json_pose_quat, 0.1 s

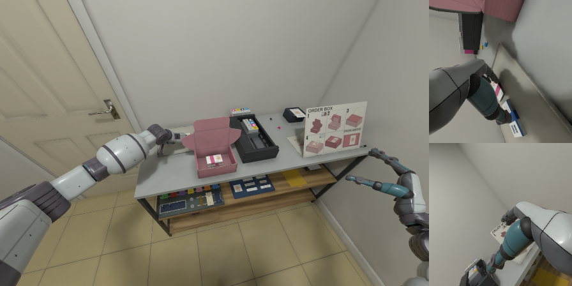R 460 -548 273, 84 53 -13, 53 -76 37, 119, tips 21 -14 152, 30 130 154, 6 130 154. L 844 250 37, 62 36 -70, -33 93 18, 65, tips 21 0 153, 21 -116 155, 9 -54 93. Base. Head 0 45. Camera 149 0 699, 71 0 -70, 0 -100 0
{"right": {"position": [0.460, -0.548, 0.273], "rotation": [0.061, -0.669, -0.340, -0.658], "gripper": 0.119, "thumb": [0.021, -0.014, 0.152], "index": [0.030, 0.130, 0.154], "middle": [0.006, 0.130, 0.154]}, "left": {"position": [0.844, 0.250, 0.037], "rotation": [0.358, -0.124, 0.914, 0.146], "gripper": 0.065, "thumb": [0.021, 0.000, 0.153], "index": [0.021, -0.116, 0.155], "middle": [0.009, -0.054, 0.093]}, "base": [0.000, 0.000, 0.000], "head": [-0.002, 0.781]}

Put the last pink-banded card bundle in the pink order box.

{"left": {"position": [0.852, 0.253, 0.030], "rotation": [0.359, -0.124, 0.914, 0.146]}}
